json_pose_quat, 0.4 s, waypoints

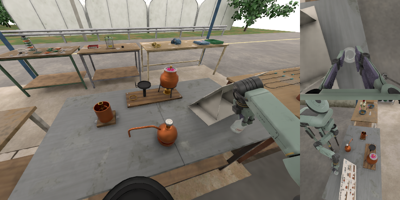R 441 -601 897, -10 -49 -87, -98 18 1, 28. Base. Head -15 40. Camera 238 -22 1325, 74 -20 -64, -26 -97 0
{"arm": {"position": [0.441, -0.601, 0.897], "rotation": [0.200, 0.618, -0.743, 0.163], "gripper": 0.028}, "base": [0.000, 0.000, 0.000], "head": [-0.262, 0.698]}

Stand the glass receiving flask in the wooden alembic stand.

{"arm": {"position": [0.441, -0.600, 0.904], "rotation": [0.199, 0.624, -0.738, 0.165], "gripper": 0.000}, "base": [0.000, -0.001, 0.000]}
